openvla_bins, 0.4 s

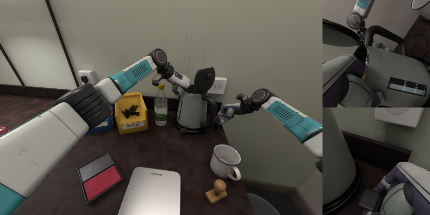R 305 69 664, -54 77 33, 2 -38 92, 15, tips 14 21 122, 16 70 123, 7 33 70, -8 29 64, -17 31 56. L 102 -55 623, 13 61 78, -98 -5 20, 0, tips 16 -40 121, 21 -54 120, 5 -53 122, -12 -58 119, -26 -66 108. Camera 444, 0 -86 -51

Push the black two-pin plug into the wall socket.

128 114 111 128 128 128 1 128 126 129 128 130 129 128 128 128 128 128 128 128 128 128 129 128 128 128 128 128 0 128 128 128 128 128 128 128 128 128 128 128 128 128 128 128
